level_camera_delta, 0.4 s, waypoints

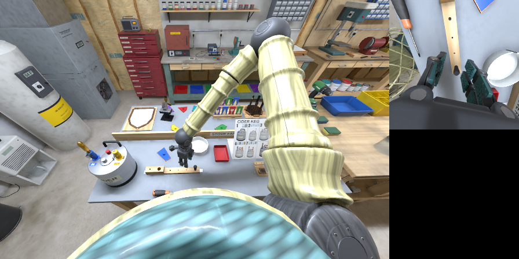R -53 712 385, -1 100 0, 38 0 93, 45. Base. Head -20 48. Camera 860, 0 74 67, 100 0 0

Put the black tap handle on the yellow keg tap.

R552528501501475499500 B500500500 E501500
